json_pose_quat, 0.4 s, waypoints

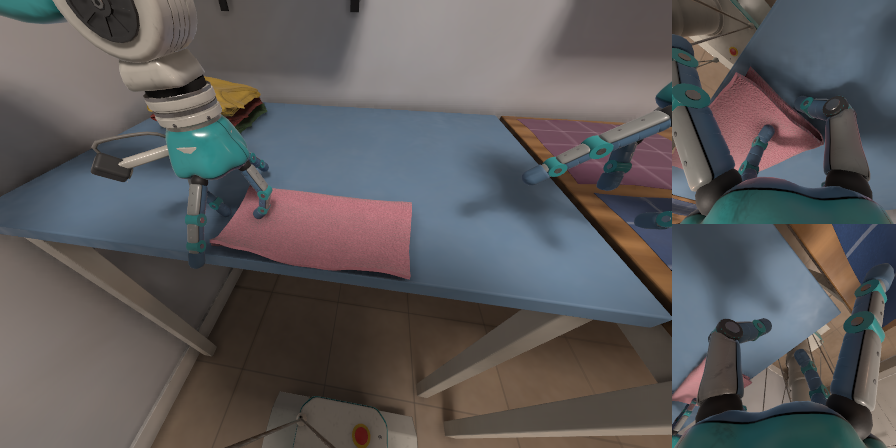R 370 -249 892, 1 1 -100, -100 2 -1, 41, tips 0 -27 123, 92 0 112, 0 27 123, -96 0 108. L 370 183 814, 0 -8 -100, 1 100 -8, 36, tips 0 24 123, 96 0 108, 0 -25 122, -96 0 108. Base. Head 9 46. Camera 156 12 1031, 69 10 -72, 15 -99 0
{"right": {"position": [0.370, -0.249, 0.892], "rotation": [0.005, -0.702, 0.712, 0.001], "gripper": 0.041, "thumb": [0.000, -0.027, 0.123], "index": [0.092, 0.000, 0.112], "middle": [0.000, 0.027, 0.123], "ring": [-0.096, 0.000, 0.108]}, "left": {"position": [0.370, 0.183, 0.814], "rotation": [0.003, 0.007, 0.999, -0.040], "gripper": 0.036, "thumb": [0.000, 0.024, 0.123], "index": [0.096, 0.000, 0.108], "middle": [0.000, -0.025, 0.122], "ring": [-0.096, 0.000, 0.108]}, "base": [0.000, 0.000, 0.000], "head": [0.151, 0.801]}

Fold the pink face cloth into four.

{"right": {"index": [0.096, 0.000, 0.108]}, "left": {"position": [0.370, 0.177, 0.813], "rotation": [0.003, 0.006, 0.999, -0.039], "gripper": 0.026, "thumb": [0.000, 0.018, 0.123], "middle": [0.000, -0.020, 0.123], "ring": [-0.097, 0.000, 0.108]}}
